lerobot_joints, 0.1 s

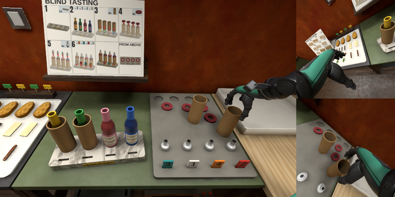R joints 98 112 -98 116 72 -50 25, 390 -521 160, 1 1 -100, 96 -26 1, 74, tips 14 2 124, 24 91 126, 7 91 125, -10 40 66, -22 39 59. L joints 80 99 -67 126 77 -62 32, 431 369 242, 0 0 -100, -100 0 0, 96, tips 15 12 123, 21 -106 124, 4 -106 125, -13 -107 122, -28 -104 102. Torso joints 272. Base. Head -22 33. Camera 125 -33 539, 72 -31 -62, -37 -93 4
{"right_j1.pos": 97.7, "right_j2.pos": 112.0, "right_j3.pos": -98.2, "right_j4.pos": 115.6, "right_j5.pos": 72.4, "right_j6.pos": -49.8, "right_j7.pos": 25.1, "right_grip.pos": 77, "right_thumb_x.pos": 14.4, "right_thumb_y.pos": 2.0, "right_thumb_z.pos": 124.4, "right_index_x.pos": 23.8, "right_index_y.pos": 91.5, "right_index_z.pos": 125.7, "right_middle_x.pos": 6.6, "right_middle_y.pos": 91.1, "right_middle_z.pos": 125.4, "right_ring_x.pos": -9.6, "right_ring_y.pos": 40.0, "right_ring_z.pos": 65.6, "right_little_x.pos": -21.6, "right_little_y.pos": 39.0, "right_little_z.pos": 59.3, "left_j1.pos": 79.6, "left_j2.pos": 98.6, "left_j3.pos": -67.0, "left_j4.pos": 126.2, "left_j5.pos": 77.4, "left_j6.pos": -62.2, "left_j7.pos": 32.4, "left_grip.pos": 100, "left_thumb_x.pos": 15.1, "left_thumb_y.pos": 12.0, "left_thumb_z.pos": 123.1, "left_index_x.pos": 21.1, "left_index_y.pos": -105.7, "left_index_z.pos": 124.2, "left_middle_x.pos": 4.0, "left_middle_y.pos": -106.2, "left_middle_z.pos": 125.3, "left_ring_x.pos": -12.5, "left_ring_y.pos": -106.9, "left_ring_z.pos": 121.5, "left_little_x.pos": -28.1, "left_little_y.pos": -104.4, "left_little_z.pos": 102.2, "t1.pos": 272.2, "forward.pos": 0.0, "left.pos": 0.0, "turn_left.pos": 0.0, "pan.pos": -21.6, "tilt.pos": 33.2}

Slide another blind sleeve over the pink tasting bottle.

{"right_j1.pos": 96.5, "right_j2.pos": 111.8, "right_j3.pos": -100.0, "right_j4.pos": 115.4, "right_j5.pos": 70.7, "right_j6.pos": -46.9, "right_j7.pos": 26.3, "right_grip.pos": 78, "right_thumb_x.pos": 14.5, "right_thumb_y.pos": 2.0, "right_thumb_z.pos": 124.4, "right_index_x.pos": 23.8, "right_index_y.pos": 91.6, "right_index_z.pos": 125.7, "right_middle_x.pos": 6.7, "right_middle_y.pos": 91.0, "right_middle_z.pos": 125.4, "right_ring_x.pos": -9.6, "right_ring_y.pos": 40.0, "right_ring_z.pos": 65.5, "right_little_x.pos": -21.4, "right_little_y.pos": 39.1, "right_little_z.pos": 58.8, "left_j1.pos": 79.6, "left_j2.pos": 98.6, "left_j3.pos": -67.0, "left_j4.pos": 126.3, "left_j5.pos": 77.4, "left_j6.pos": -62.2, "left_j7.pos": 32.3, "left_grip.pos": 100, "left_thumb_x.pos": 15.0, "left_thumb_y.pos": 12.0, "left_thumb_z.pos": 123.1, "left_index_x.pos": 21.1, "left_index_y.pos": -105.7, "left_index_z.pos": 124.2, "left_middle_x.pos": 4.0, "left_middle_y.pos": -106.2, "left_middle_z.pos": 125.3, "left_ring_x.pos": -12.5, "left_ring_y.pos": -106.9, "left_ring_z.pos": 121.5, "left_little_x.pos": -28.1, "left_little_y.pos": -104.4, "left_little_z.pos": 102.2, "t1.pos": 272.2, "forward.pos": 0.1, "left.pos": 0.0, "turn_left.pos": 0.0, "pan.pos": -21.4, "tilt.pos": 33.1}
